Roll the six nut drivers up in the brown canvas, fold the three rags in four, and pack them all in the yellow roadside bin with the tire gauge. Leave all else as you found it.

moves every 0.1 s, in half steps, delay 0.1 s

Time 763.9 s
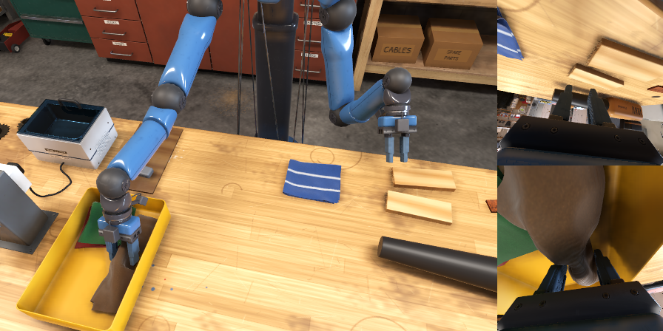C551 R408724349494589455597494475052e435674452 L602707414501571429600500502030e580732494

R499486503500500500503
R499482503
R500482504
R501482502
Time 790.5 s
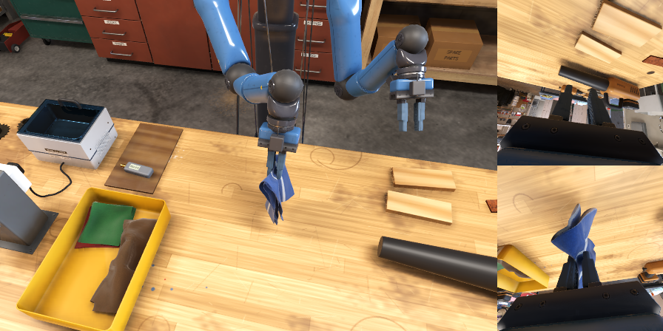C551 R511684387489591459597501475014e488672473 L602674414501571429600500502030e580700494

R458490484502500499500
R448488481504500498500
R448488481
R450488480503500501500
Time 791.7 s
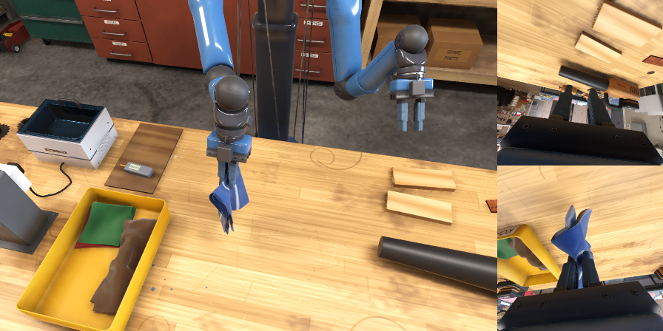C551 R479678376490593464597501475014e473667463 L602674414501571429600500502030e580700494

R453496492502500499500
R453496492
R455498491502500499500
R454498490
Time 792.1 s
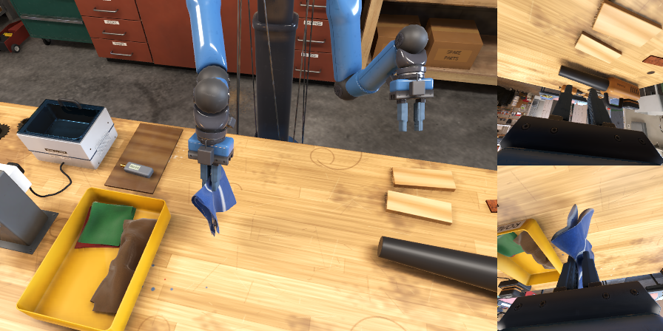C551 R469677374490593465597501475014e467665461 L602674414501571429600500502030e580700494

R454496490503500501500
R455494491
R455496491
R455498491502500499500
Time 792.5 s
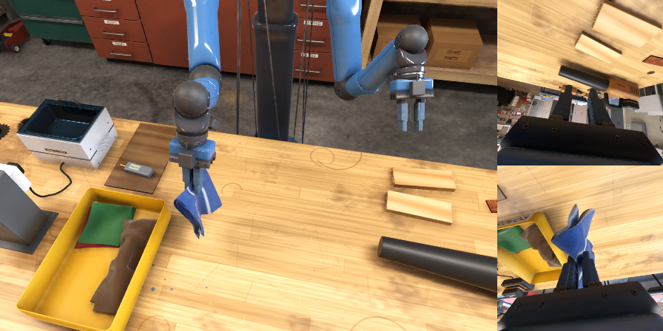C551 R458677372490594467597501475014e462663460 L602674414501571429600500502030e580700494

R453496492
R453496492
R455496491502500499500
R455496491
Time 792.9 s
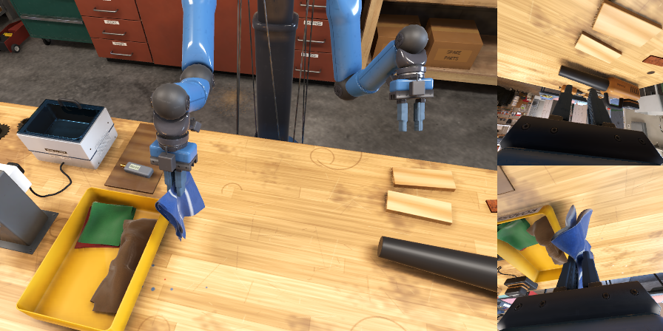C551 R448676370491594468597501475014e456661458 L602674414501571429600500502030e580700494

R457496492
R474498496
R493498499
hold
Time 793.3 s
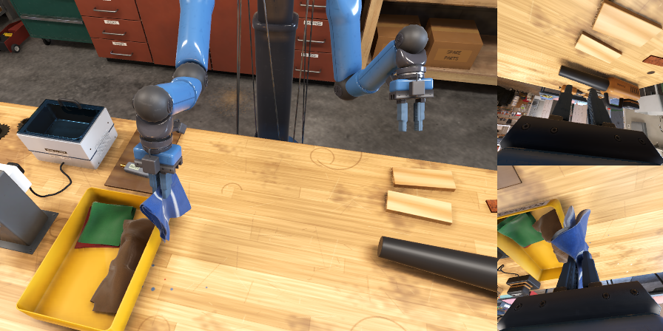C551 R442676369491594468597501475014e453659457 L602674414501571429600500502030e580700494

hold
hold
hold
hold
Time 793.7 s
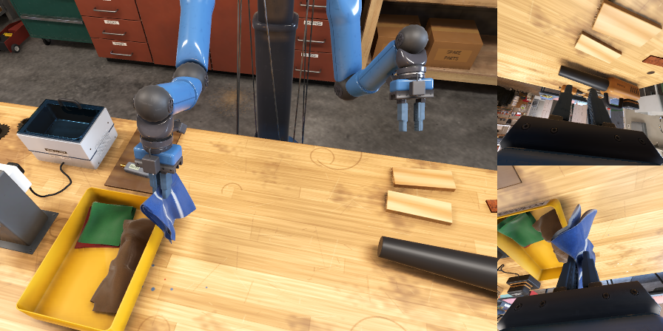C551 R442676369491594468597501475014e453659457 L602674414501571429600500502030e580700494

hold
hold
hold
hold
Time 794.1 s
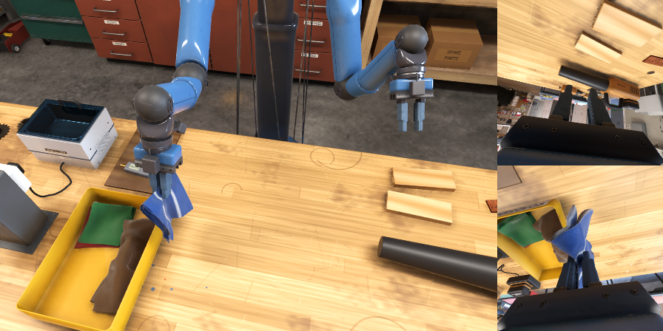C551 R442676369491594468597501475014e453659457 L602674414501571429600500502030e580700494

hold
hold
hold
hold
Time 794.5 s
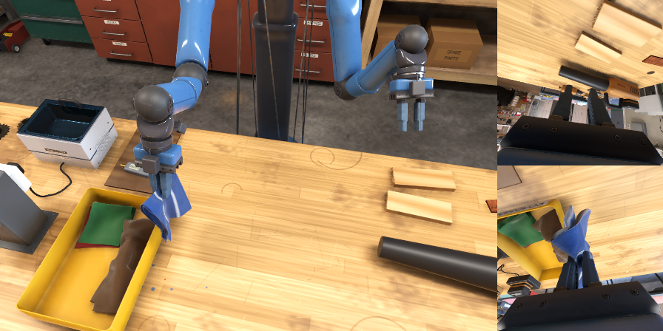C551 R442676369491594468597501475014e453659457 L602674414501571429600500502030e580700494

hold
hold
hold
hold
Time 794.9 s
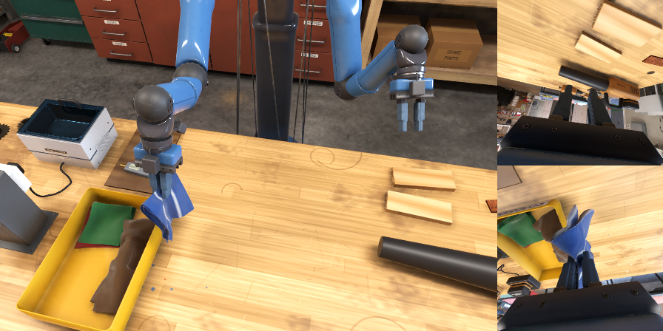C551 R442676369491594468597501475014e453659457 L602674414501571429600500502030e580700494

hold
hold
hold
hold
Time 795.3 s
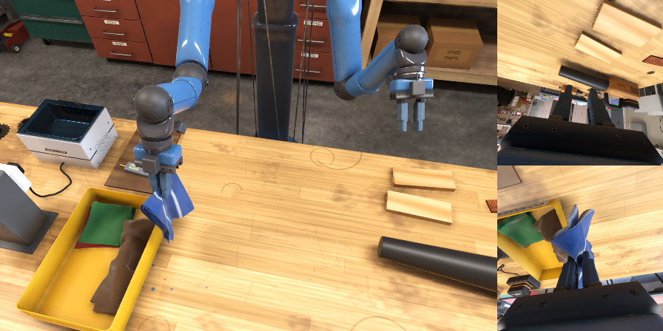C551 R442676369491594468597501475014e453659457 L602674414501571429600500502030e580700494

hold
hold
hold
hold
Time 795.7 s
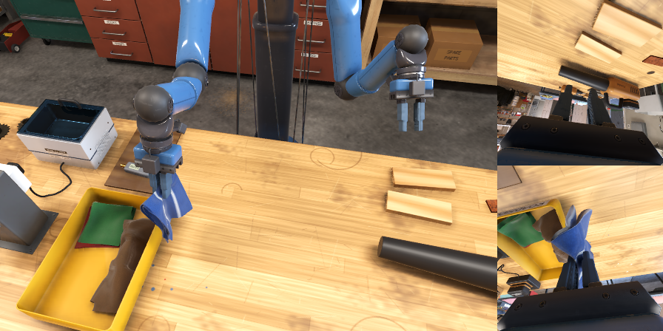C551 R442676369491594468597501475014e453659457 L602674414501571429600500502030e580700494

hold
hold
hold
R483498496502500499500
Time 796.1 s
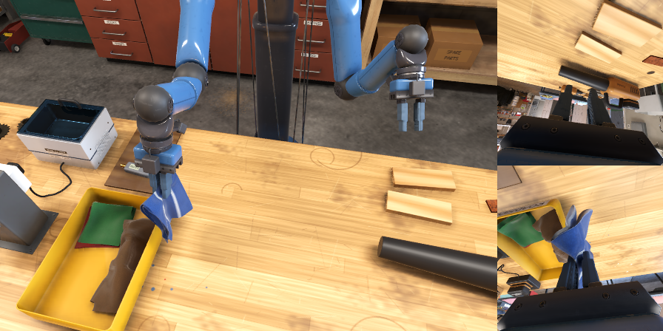C551 R442676369491594468597501475014e453659457 L602674414501571429600500502030e580700494

R468494492
R461492491502500499500
R461494491502500499500
R462494493
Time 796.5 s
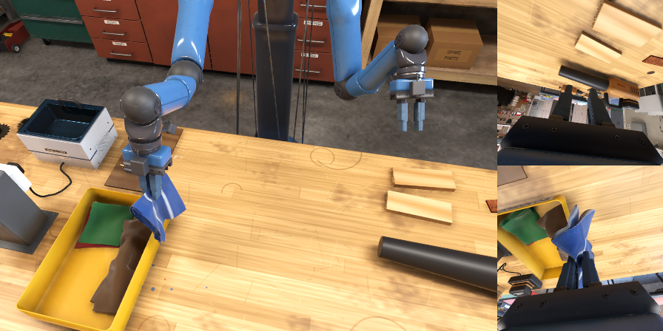C551 R435675367492595470597501475014e449655455 L602674414501571429600500502030e580700494

R464492492503500501500
R464492492
R464496492502500499500
R467506495502500499500
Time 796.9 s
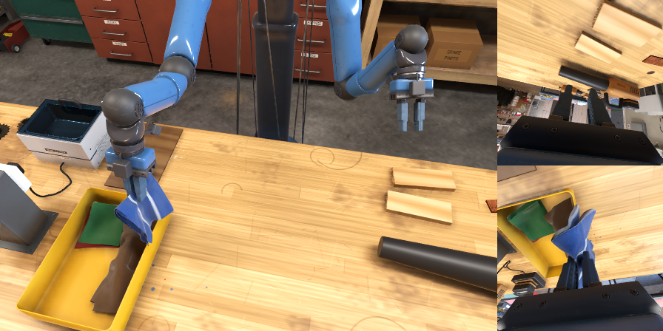C551 R427674365492596472597501475014e444650454 L602674414501571429600500502030e580700494

R471516499
R474520500
R474522500502500499500
R475520502
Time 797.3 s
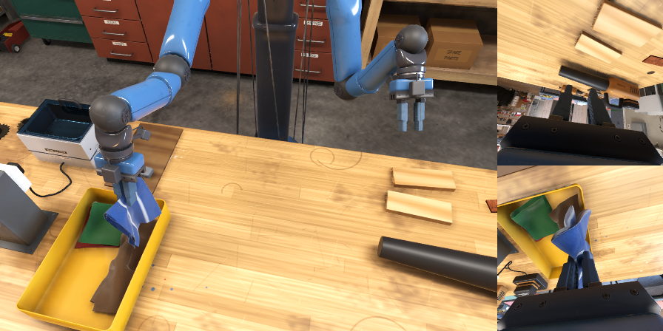C551 R420678365492596473597501475014e441650454 L602674414501571429600500502030e580700494

R475520502
R483524501
R492526501
R496528502
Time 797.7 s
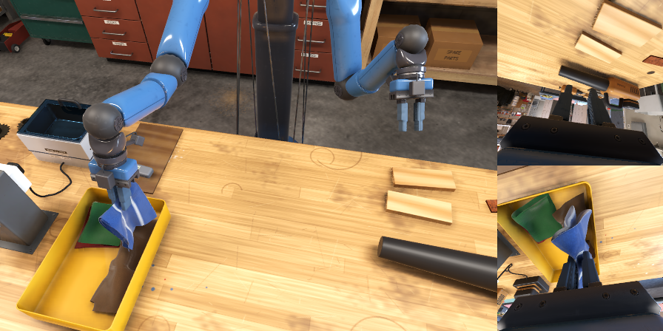C551 R417683365492596473597501475014e439651455 L602674414501571429600500502030e580700494

R496528502
R495528502
R495526502
R488522503501500502500
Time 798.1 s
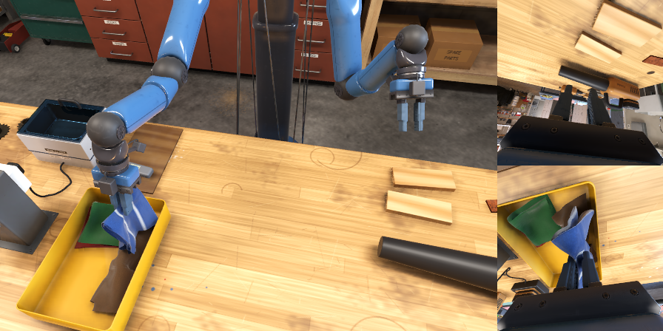C551 R416689366492596473597501475014e439654456 L602674414501571429600500502030e580700494

R480518504
R476516506501500502500
R477516508
R477516508501500502500
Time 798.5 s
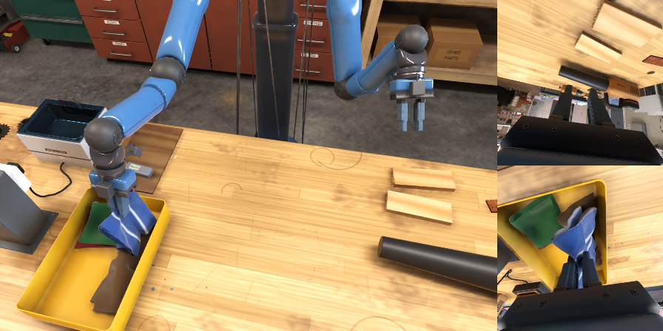C551 R411693367491596474597502475014e437655457 L602674414501571429600500502030e580700494

R476516506
R478514505501500502500
R480514504499500503500
R486508504499500503500
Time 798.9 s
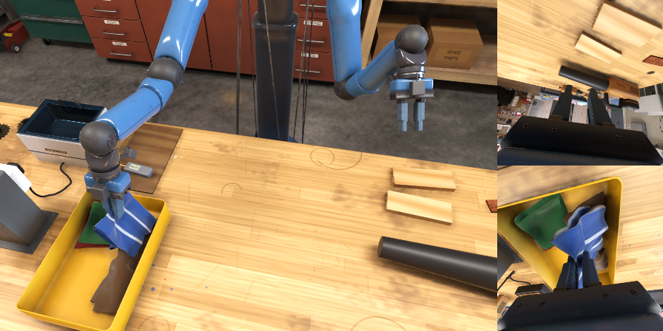C551 R406697368490596474597504475014e435655458 L602674414501571429600500502030e580700494

hold
hold
hold
hold
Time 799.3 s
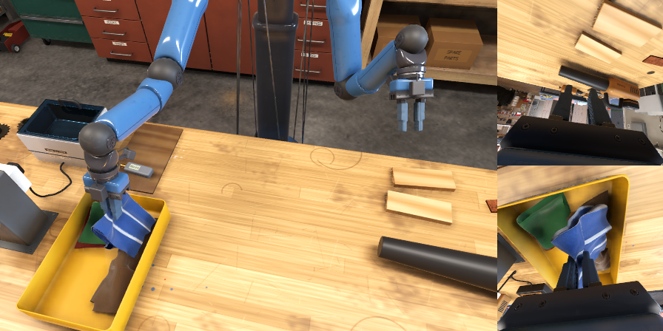C551 R406697368489596474597504475014e435656459 L602674414501571429600500502030e580700494

R500500500
R496504502
R488512503501500502500
R482518504
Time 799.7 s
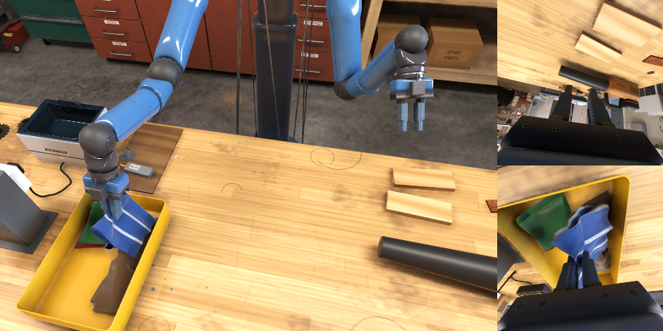C551 R404699368489596474597505475014e435656459 L602674414501571429600500502030e580700494

R480518504501500502500
R481518506501500502500
R481520506
R481520506499500503500
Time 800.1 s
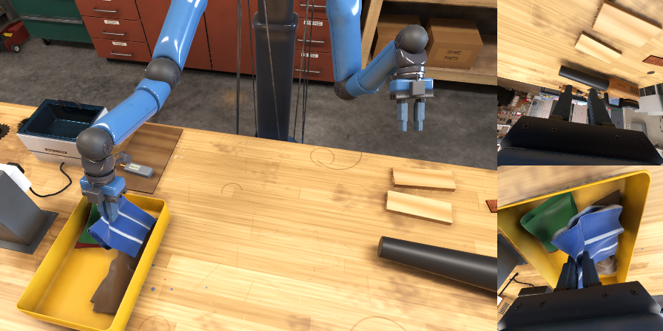C551 R400703369488596475597506475014e433656460 L602674414501571429600500502030e580700494

R478520505500500504500
R478520505
R480518504501500502500
R483520505501500502500
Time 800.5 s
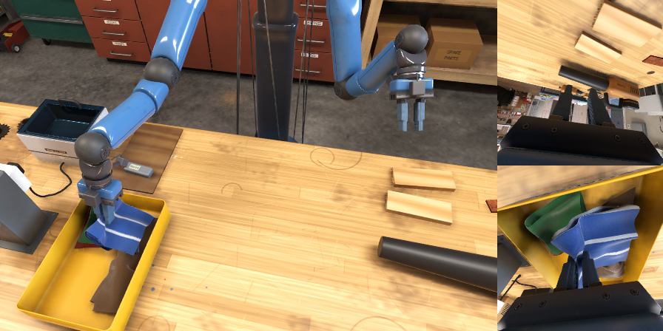C551 R396708371486596475596508475014e431656460 L602674414501571429600500502030e580700494

R485518505
R485518505501500502500
R485518505
R486518504499500503500
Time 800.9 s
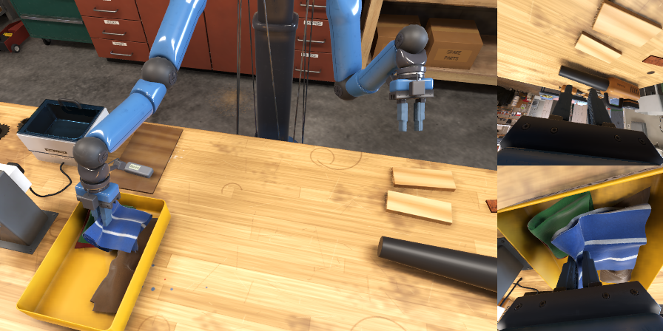C551 R392712372485596475596509475014e430656461 L602674414501571429600500502030e580700494

R486518504
R486518504501500502500
R486518504
R486518504501500502500
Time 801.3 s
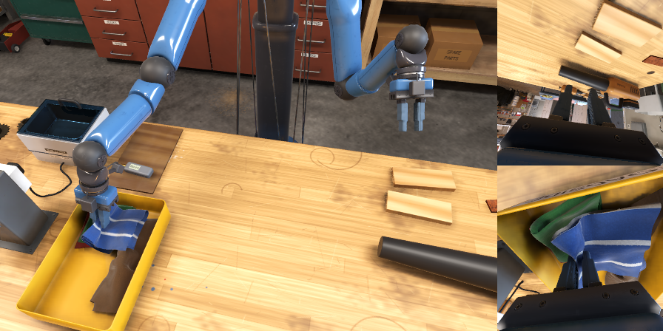C551 R389716372483596476596510475014e429655461 L602674414501571429600500502030e580700494

R485518505
R486514504
R490510502
R492508501
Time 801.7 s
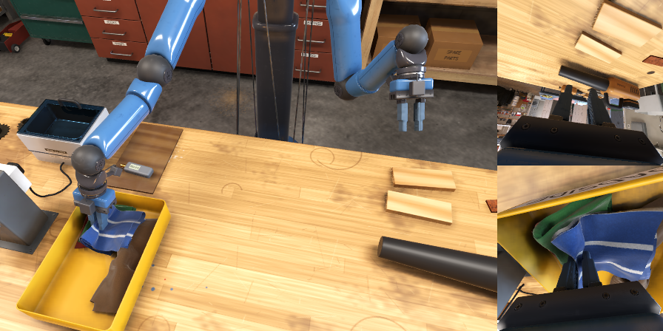C551 R386720373483596476596511475014e427653460 L602674414501571429600500502030e580700494

R493506503
R493506503
R493506503
R494504501
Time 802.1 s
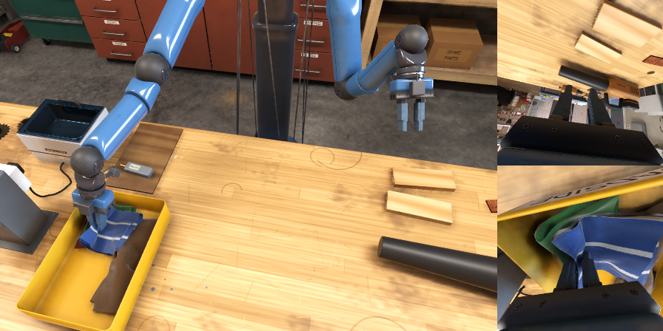C551 R385721374483596476596511475014e426652460 L602674414501571429600500502030e580700494

hold
hold
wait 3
R498498501500500500510
R495498502500500500512
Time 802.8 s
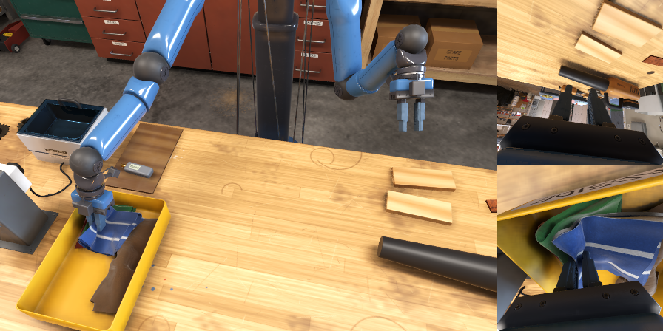C551 R384722374483596476596511475014e426651460 L602674414501571429600500502030e580700494

R493498503
R493498503500500500520
R492498501
R490498502501500502511
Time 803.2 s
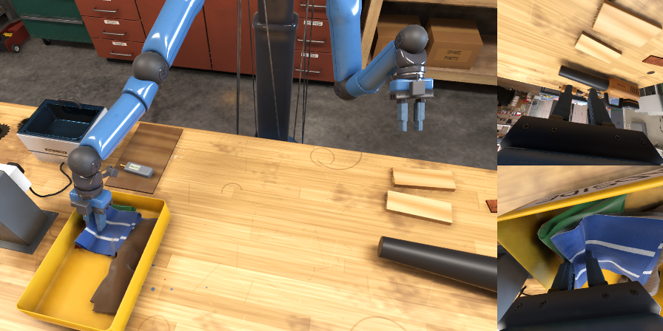C551 R383721374483596476596511475034e425650460 L602674414501571429600500502030e580700494

R490498502
R492498501
R495498502
R499498503
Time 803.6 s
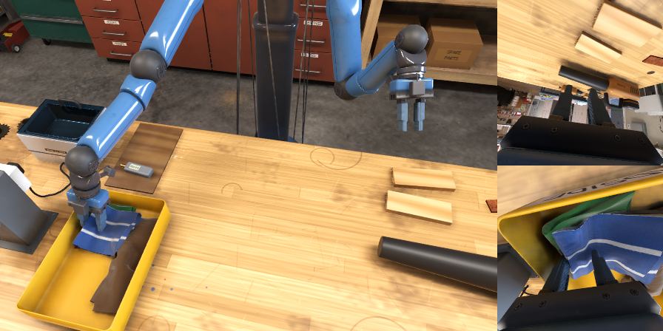C551 R381721374482595476596512475042e424649460 L602674414501571429600500502030e580700494

R500488500499500498500
R500478500
R498474501
R501474502499500498500
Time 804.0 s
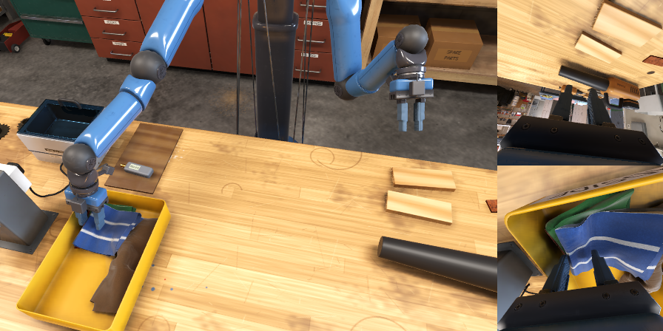C551 R381718374483596476596511475042e424651461 L602674414501571429600500502030e580700494

R501474502
R501472502499500498504
R503458503500500496500
R505446507504500494508
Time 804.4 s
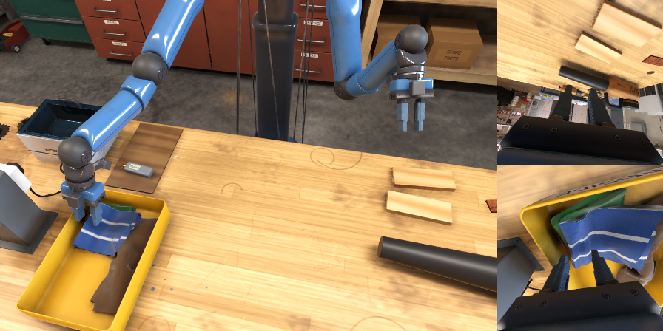C551 R381712375484596475596509475042e424653462 L602674414501571429600500502030e580700494

R508440508503500492500
R509440511503500492507
R510452518504500494500
R512462523504500494505
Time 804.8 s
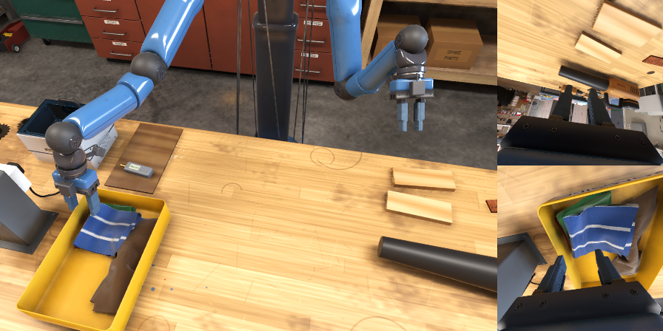C551 R383699377489597477597505475055e423653462 L602674414501571429600500502030e580700494

R512468527504500494500
R511470526504500494500
R506482515
hold
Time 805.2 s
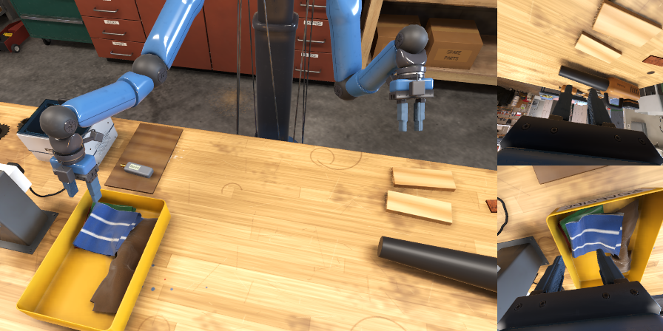C551 R385692382494598480597501475060e423655463 L602674414501571429600500502030e580700494

hold
R500500500
R502500504500504500500
R505500517498516496500
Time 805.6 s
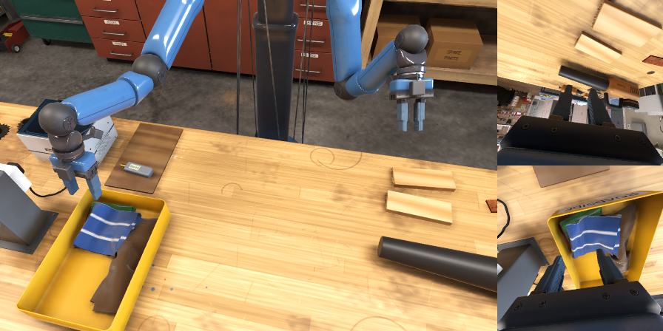C551 R385692382494598480597501475060e423656463 L602674414501571429600500502030e580700494

R511502530496528495500
R513506536496534495500
R515506535496534495500
R513504536496534495500
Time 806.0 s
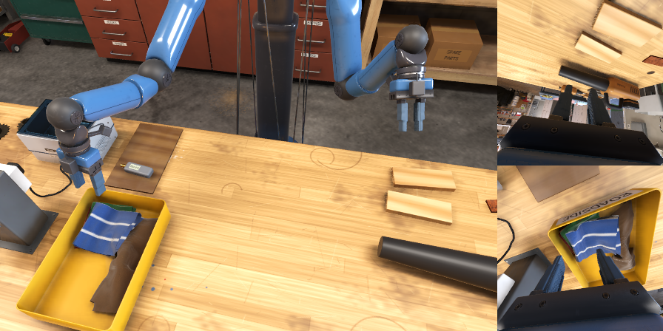C551 R388693388492597479589497455060e426665469 L602674414501571429600500502030e580700494

R513504536496534495500
R513506536498534495500
R513506536498534495503
R513504536496534495500
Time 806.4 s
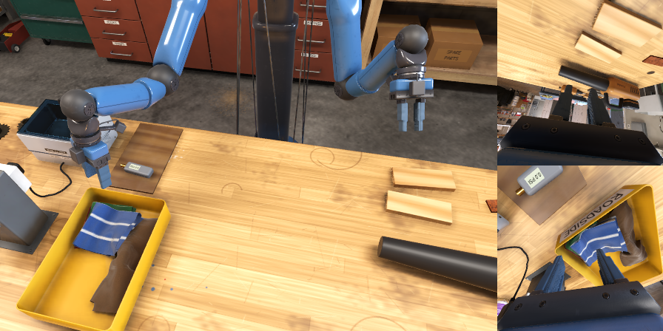C551 R391694396490597478574492434060e429673474 L602674414501571429600500502030e580700494

R513504536496536495500
R513510534494536496500
R510514533495536498500
R510516533495536498500
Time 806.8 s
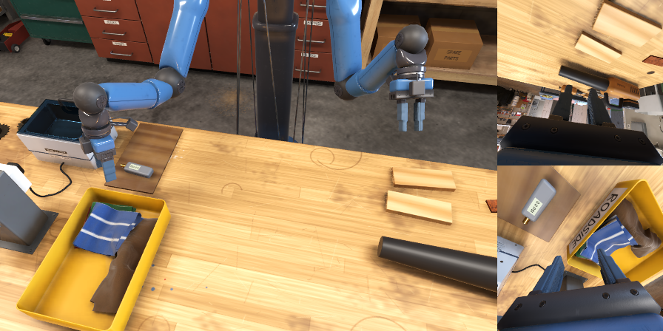C551 R394696404487596477553487416063e432680480 L602674414501571429600500502030e580700494

R510516533493536499500
R510516533493536499500
R510514533495536498500
R510516533495536498500
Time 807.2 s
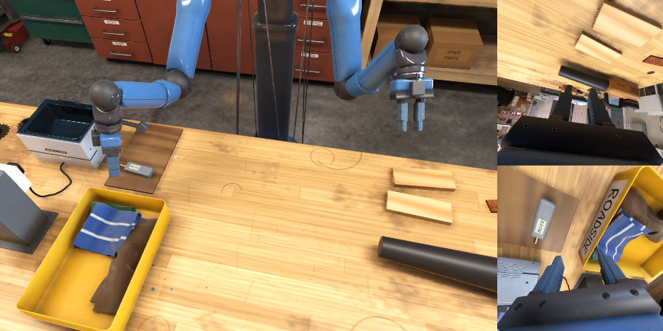C551 R396699411481595476528482406063e436686487 L602674414501571429600500502030e580700494

R510516533494536501500
R510516533494536501500
R510516533495536498500
R509524531499532498500
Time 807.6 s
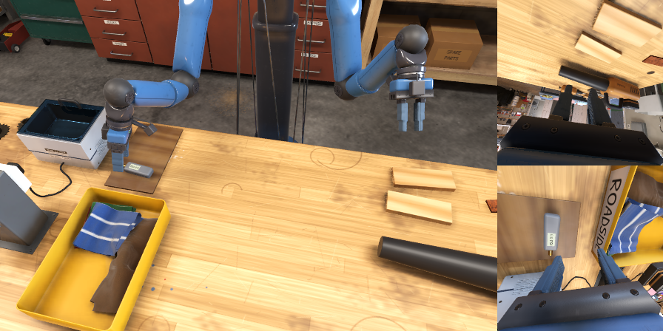C551 R398703418475594478501478403063e440691493 L602674414501571429600500502030e580700494

R508534527506526499500
R509538525508524499500
R509538525508526499500
R507538525508526499500
